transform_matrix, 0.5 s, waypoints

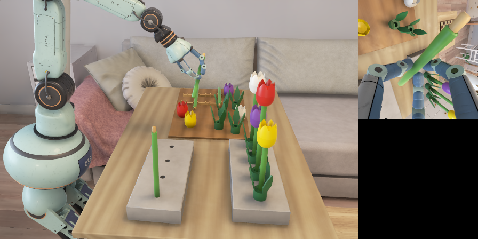R 500 27 264, 64 3 -77, 62 -62 48, 16, tips 0 -18 147, 13 8 146, -13 8 146. Base. Camera 533 -1145 665, -8 89 -45, 100 8 -1
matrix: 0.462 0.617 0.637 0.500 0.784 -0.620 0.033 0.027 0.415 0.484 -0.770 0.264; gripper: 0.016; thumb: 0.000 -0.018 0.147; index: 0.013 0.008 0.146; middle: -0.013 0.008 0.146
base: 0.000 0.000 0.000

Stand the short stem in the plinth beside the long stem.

matrix: 0.447 0.439 0.780 0.457 0.450 -0.863 0.228 -0.151 0.773 0.249 -0.583 0.253; gripper: 0.001; thumb: 0.000 -0.014 0.145; index: 0.013 0.005 0.146; middle: -0.013 0.006 0.146
